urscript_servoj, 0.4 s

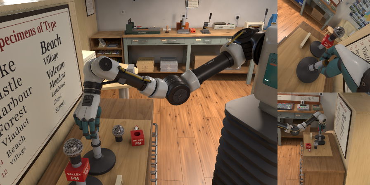R joints 57 9 65 37 -99 -47, 637 -218 150, 0 0 -100, 58 82 0, 18, tips 15 29 124, 23 60 125, 7 62 125, -10 40 62, -21 40 56. Torso joints 433. Base. Camera 717 385 597, -35 -82 -45, -92 40 -3
servoj([0.9956, 0.1523, 1.1386, 0.6441, -1.7323, -0.8290])
rq_move(208)
set_thumb([0.015, 0.029, 0.124])
set_index([0.023, 0.060, 0.125])
set_middle([0.007, 0.062, 0.125])
set_ring([-0.010, 0.040, 0.062])
set_little([-0.021, 0.040, 0.056])
set_torso([0.433])
set_base([0.000, 0.000, 0.0000])

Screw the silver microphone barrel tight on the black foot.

servoj([0.8249, -0.0137, 1.4049, 0.0228, -1.5858, -0.0502])
rq_move(249)
set_thumb([0.018, 0.057, 0.114])
set_index([0.022, 0.047, 0.120])
set_middle([0.005, 0.047, 0.119])
set_ring([-0.010, 0.040, 0.058])
set_little([-0.021, 0.040, 0.052])
